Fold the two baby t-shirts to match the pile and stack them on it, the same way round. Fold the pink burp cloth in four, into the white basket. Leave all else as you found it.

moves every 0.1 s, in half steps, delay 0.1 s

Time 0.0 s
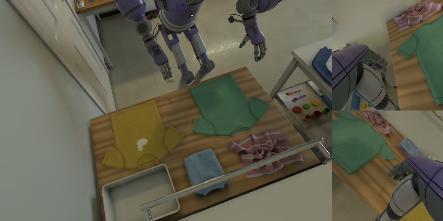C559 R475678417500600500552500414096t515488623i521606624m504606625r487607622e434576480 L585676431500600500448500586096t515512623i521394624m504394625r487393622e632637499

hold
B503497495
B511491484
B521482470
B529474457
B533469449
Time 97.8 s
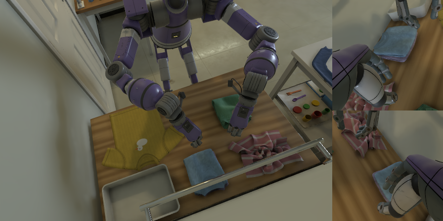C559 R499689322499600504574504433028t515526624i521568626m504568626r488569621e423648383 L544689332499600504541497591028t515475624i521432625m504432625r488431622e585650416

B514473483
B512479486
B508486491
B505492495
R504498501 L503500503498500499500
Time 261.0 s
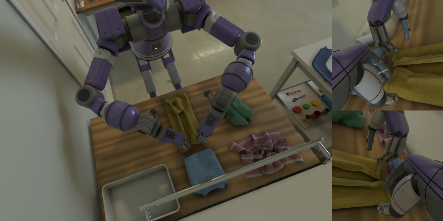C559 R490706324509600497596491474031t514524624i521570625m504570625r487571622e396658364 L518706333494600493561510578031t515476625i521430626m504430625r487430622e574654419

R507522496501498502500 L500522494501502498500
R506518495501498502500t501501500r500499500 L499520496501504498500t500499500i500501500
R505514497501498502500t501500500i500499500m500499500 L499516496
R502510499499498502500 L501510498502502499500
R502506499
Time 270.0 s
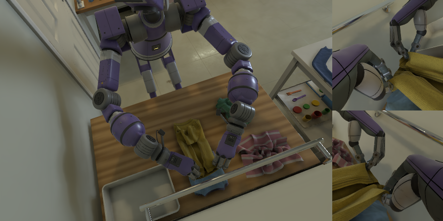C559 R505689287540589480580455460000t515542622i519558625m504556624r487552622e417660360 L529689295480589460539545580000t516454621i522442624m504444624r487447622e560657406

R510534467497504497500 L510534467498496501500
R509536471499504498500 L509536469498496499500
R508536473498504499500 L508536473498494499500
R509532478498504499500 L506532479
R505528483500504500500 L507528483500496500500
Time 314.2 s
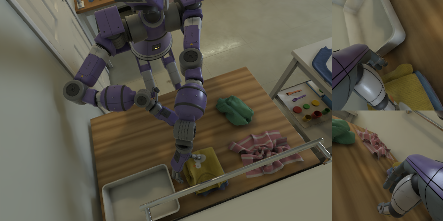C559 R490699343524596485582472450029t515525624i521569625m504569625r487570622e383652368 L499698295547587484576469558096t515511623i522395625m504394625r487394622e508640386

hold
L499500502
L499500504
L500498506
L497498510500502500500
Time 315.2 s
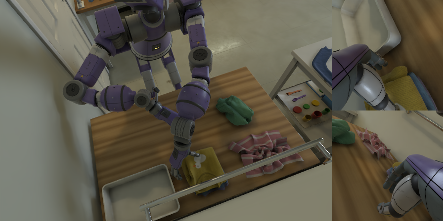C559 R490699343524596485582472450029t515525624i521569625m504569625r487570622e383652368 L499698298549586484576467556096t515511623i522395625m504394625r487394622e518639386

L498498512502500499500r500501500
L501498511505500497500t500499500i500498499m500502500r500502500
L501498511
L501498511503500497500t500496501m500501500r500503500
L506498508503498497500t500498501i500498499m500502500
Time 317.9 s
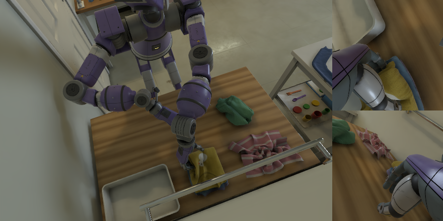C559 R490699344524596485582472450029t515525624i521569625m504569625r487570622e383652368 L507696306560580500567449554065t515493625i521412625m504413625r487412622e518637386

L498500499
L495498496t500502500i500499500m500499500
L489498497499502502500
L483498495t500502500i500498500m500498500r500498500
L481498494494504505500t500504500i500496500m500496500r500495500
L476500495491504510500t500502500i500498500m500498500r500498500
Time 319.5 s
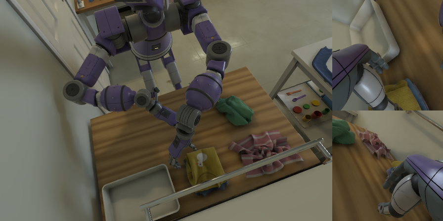C559 R490699343524596485582472450029t515525624i521569625m504569625r487570622e383652368 L497690306536591480584479551080t515500625i521405626m504406625r488406622e537636390

L503484511498498514500i500503499m500502500
L506484514498496512500t500498500i500503500m500503500r500502500
L510484516498494512500t500495500i500503500m500503500r500502500
L514486517498490512500t500499500m500501500r500501500
L516488517501488511500t500498500m500501500r500502500
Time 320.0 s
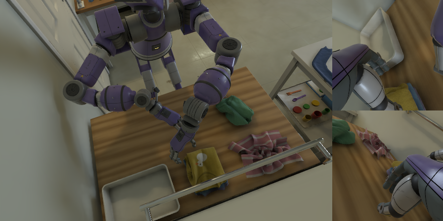C559 R490699344524596485582472450029t515525624i521569625m504569625r487570622e383652368 L498685310524595478584492554069t515495624i521410625m504411625r488410622e548636394

L518488518501488511500t500491500i500506500m500504500r500503500
L521488519501486511500t500499500i500501500m500501500
L523490520503482511500t500493500i500505500m500502500r500502500
L523492520503482509500t500503500i501500500
L521494519504482507500t500501500i500501500r500501500
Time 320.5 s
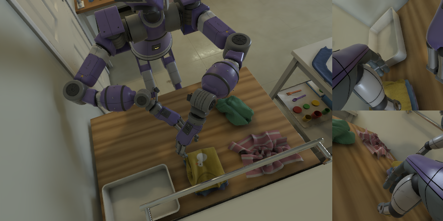C559 R490699344524596485582472450029t515525624i521569625m504569625r487570622e383652368 L503682315517597481576499565060t515489624i521415625m504413625r488413622e557636399

L518496516503486505500t500503500i500499500m500501500
L514496510503490503500
L509498505503494503500
hold
L500502500500498500500
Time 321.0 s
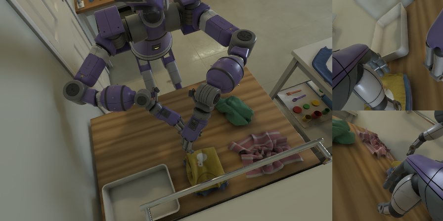C559 R490699343524596485582472450029t515525624i521569625m504569625r487570622e383652368 L506681318515598485569500572062t515492624i521415625m504414625r488414622e560636402

hold
hold
hold
B496502500
B488507500
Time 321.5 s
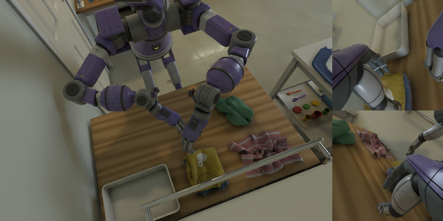C559 R490699344524596485582472450029t515525624i521569625m504569625r487570622e383652368 L506681318515598485569500573062t515492624i521415625m504414625r488414622e560636402

B476513500
B465520500
L500496506 B456525499
B450528499
B445531499
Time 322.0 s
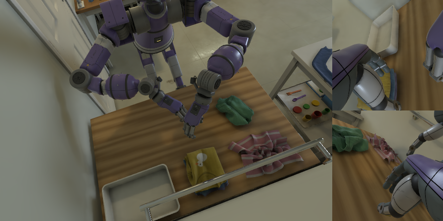C559 R494699365524596485582472450029t515525624i521569625m504569625r487570622e387652390 L510681340515598485569500572062t515492624i521415625m504414625r488414622e564636423

B443532500
B443532500
B447530499
B453526499
B460522500
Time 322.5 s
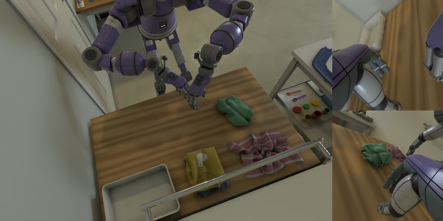C559 R500699398524596485582472450029t515525624i521569625m504569625r487570622e393652423 L516681373515598485569501572062t515492624i521415625m504414625r488414622e570636456

B469517500
B481511500
B492505500
hold
hold
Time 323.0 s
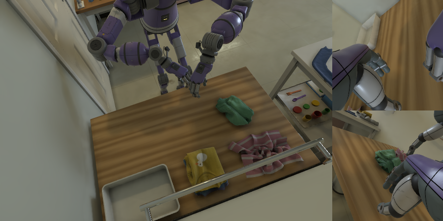C559 R502699409524596485582472450029t515525624i521569625m504569625r487570622e395652433 L518681383515598485569501572062t515492624i521415625m504414625r488414622e572636466

hold
hold
hold
hold
R503500497499500498500t500499500m500501500r500501500 L505500504499496504500i500501500r500501500
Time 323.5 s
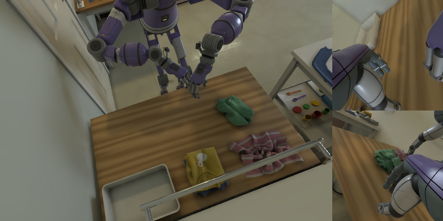C559 R502699408524596485582472450029t515525624i521569625m504569625r487570622e395652433 L518681383515598485569500572062t515492624i521415625m504414625r488414622e572636466

R507498492t500498500i500501500m500502500 L512500508498494508500t500498500i500502500m500502500r500502500
R512498487497500495500 L521500513495490511500t500495500i500503500
R515498484496502493500t500498500i500502500m500502500r500502500 L528502517492486514500t500498500m500502500r500502500
R518498481495502490500 L537502522490480518500t500495500i500503500m500502500r500502500
R521498479493502489500t500498500i500502500m500502500r500502500 L541502523488480517500t501489499i500507500m500504500r500503500
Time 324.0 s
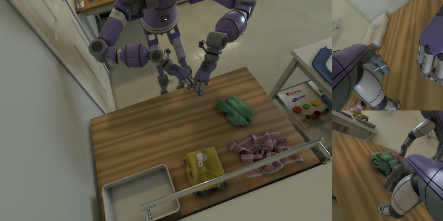C559 R505698405528594483580467450033t515523624i521571625m504571625r487571622e397654433 L523682386508598481562510578057t515489624i521418625m504416625r488416622e578638471

R522498477491502489500m500501500 L544504526486478519500t500499500i500501500m500501500
R522498477491502489500t500498500i500502500m500501500r500502500 L544506526486480519500t500493500i500505500m500504500r500503500
R522500477493504489500m500501500r500501500 L544506526486480519500t499504500i500499500m500502500
R523500478493504488500t501498500i500502500m500502500r500502500 L544506526485480516500t500501500i500501500m500503500r500502500e538522562
R523502478491504487500 L546508527483480516500t500503500i500499500m500501500e535522565
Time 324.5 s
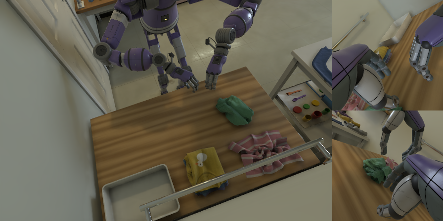C559 R512698398538589475574455451038t515520624i521573625m504573625r487574622e401661433 L535683393495594467540532586047t515484624i521422625m504421625r488420622e592645489

R523500480491502489500 L546510527481480515500r500502500
R523502480493502489500t500499500i500501500m500501500 L548516527481480513500i500501500m500501500
R523502480493504488500t500498500i500501500m500501500r500501500 L548520527479480513500i500501500m500501500
R523502480491504487500i500501500 L548522527478480510500t500495500i500503500r500501500
R525502480491504489500i500501500m500501500r500502500 L550526528478480510500t500498500i500501500m500501500
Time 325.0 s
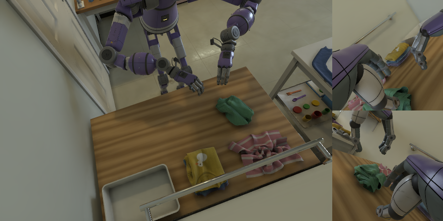C559 R519698392547582468567443452042t515518624i521575625m504575625r487576622e406669434 L548686400492586449519552583046t515484624i521423625m504422625r488422622e597656508

R522500482490504491500i500501500 L546526522481482509500t500495500i500502500m500502500
R519500485492504491500 L542526521483482507500t500501500i500499500m500501500
R514502489494502492500 L531518516486486504500
R509502492495502494500 L522514511489492501500i500499500
L513508506494496500500
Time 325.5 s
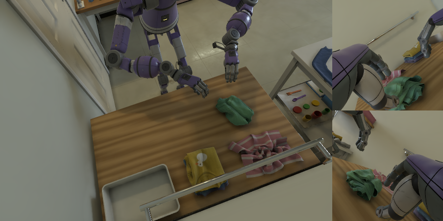C559 R523698389551577462562436454043t515518624i521576625m504576625r487577622e410674436 L557691404495577437506563577044t515482624i521423625m504424625r488422622e597664519

R502500499
hold
hold
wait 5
R502502494500496500500 L501504498500498500500i500501500r500501500
R504506487500492500500r500499500 L501510496498496499500i501500500
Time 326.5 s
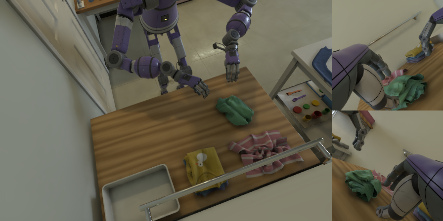C559 R523698388551577461562436454043t515518624i521576625m504576625r487577622e411676437 L558691404496576436505565576044t515483624i521423625m504424625r488422622e596666521

R506510479500490500500 L500516492496496501500t500499500i500501500m500501500
R509510476500486500500t500501500i500499500 L502520488494494500500m500501500r500502500e486526498
R513514472500482500500m500499500r500499500 L504524487492494500500t500495500i500503500
R518514470502480499500m501500500r500499500 L505524485491494502500t500498500i500502500m500501500
R520516468502480499500t500505500i500497500m500498500 L503524482491494502500t500495500i500503500m500502500
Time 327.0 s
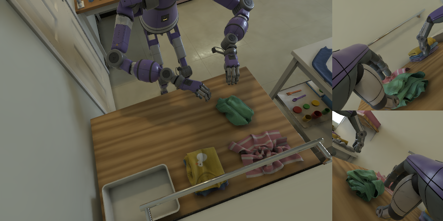C559 R526700383555577467566436462042t515518624i521575625m504576625r487576622e413671433 L559696402499574432502568574042t515481624i521425625m504424625r488424622e593672520

R522514469500480500500t500502500i500498500r500498500 L504522478492492500500t500501500i500501500r500501500
R521514473500482500500t500505500i500497500r500499500 L505520476492494500500t500501500
R522512475500482500500t499500500i500499500r500498500 L504518478492494500500t500501500m500501500r500501500
R524514476500482500500t500499500m500499500r500499500 L503516478494496500500
R524512476500482500500t500499500 L503512476494496500500t500499500r500501500
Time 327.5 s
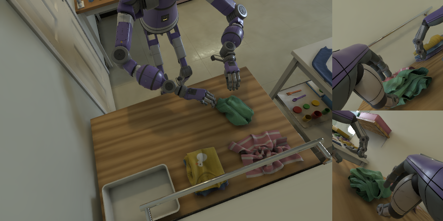C559 R533705376561576479572435475036t515522624i521572625m504574625r487574622e427661425 L560702396503568427497574568038t515480624i521427625m504427625r488426622e584684517

R524510482500486500500 L503510476494496498500i500501500
R523508486499488502500 L501508477496498499500
R520508489499490502500 L499506481496498499500
R515504492500494500500 L500502485
R507502498 L500502494
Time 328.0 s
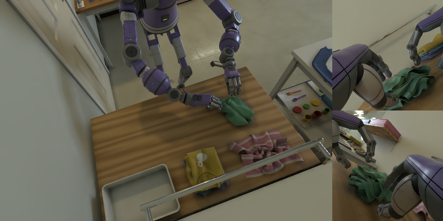C559 R538707372563577487575436484036t515521624i521572625m504573625r487573622e440659425 L561704390505565424496576565037t515479624i521428625m504427625r488427622e579689514

hold
R500500500
L500500500
hold
R502502501 L501500498
R502504501 L501500496499500502500
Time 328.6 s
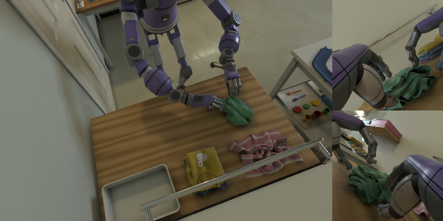C559 R539707372563577487575436484036t515521624i521572625m504573625r487573622e440659425 L561704389505565424496576565037t515479624i521428625m504427625r488427622e579689513

R502504499 L502500494
R505504497 L500500492
R507504498 L501500490
R507506498 L501500490500502500500e503496490
R507504498 L501498490e503496489
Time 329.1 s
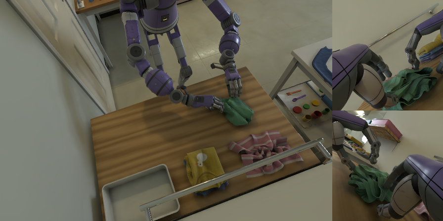C559 R540708371563577487575436484036t515521624i521572625m504573625r487573622e442659425 L561704387504565424496576564037t515479624i521428625m504427625r488427622e578689512

R509502498 L502496488e499496489
R511498497 L502498488e497498489
R511500499 L502498488e497498489
R511500499 L499498489e499498489
R511498499m500499500r500499500 L499496489t500499500r500502500e499498489
